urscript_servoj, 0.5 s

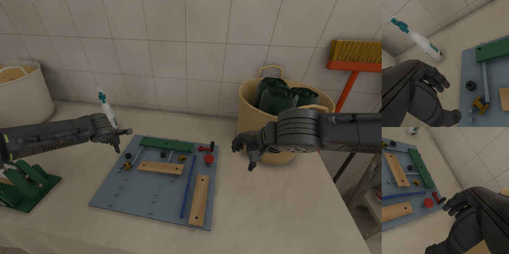R joints 123 62 -123 134 65 -57 64, 451 -181 281, 0 0 -100, 96 28 0, 61, tips 13 2 104, 18 76 105, 3 76 106, -11 77 102, -24 78 91. L joints 95 42 -115 85 57 -55 79, 638 251 167, -1 -1 -100, -95 -32 1, 39, tips 13 -15 104, 18 -66 105, 4 -68 105, -10 -68 103, -23 -69 92. Torso joints 743. Base. Camera 139 -7 660, 77 -6 -63, -7 -100 0
servoj([2.1531, 1.0833, -2.1509, 2.3375, 1.1324, -0.9881, 1.1134]) # right
rq_move(62) # right
set_thumb([0.013, 0.002, 0.104]) # right
set_index([0.018, 0.076, 0.105]) # right
set_middle([0.003, 0.076, 0.106]) # right
set_ring([-0.011, 0.077, 0.102]) # right
set_little([-0.024, 0.078, 0.091]) # right
servoj([1.6572, 0.7262, -2.0054, 1.4887, 0.9926, -0.9642, 1.3849]) # left
rq_move(131) # left
set_thumb([0.013, -0.015, 0.104]) # left
set_index([0.018, -0.066, 0.105]) # left
set_middle([0.004, -0.068, 0.105]) # left
set_ring([-0.010, -0.068, 0.103]) # left
set_little([-0.023, -0.069, 0.092]) # left
set_torso([0.743])
set_base([0.000, 0.000, 0.0000])

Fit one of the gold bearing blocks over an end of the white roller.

servoj([2.1525, 1.0843, -2.1513, 2.3393, 1.1306, -0.9879, 1.1148]) # right
set_middle([0.003, 0.076, 0.105]) # right
servoj([1.4438, 0.5300, -2.0207, 1.1753, 0.9123, -0.9293, 1.6035]) # left
rq_move(115) # left
set_thumb([0.013, -0.011, 0.104]) # left
set_index([0.018, -0.068, 0.105]) # left
set_little([-0.023, -0.070, 0.092]) # left
set_base([0.000, 0.000, -0.0001])
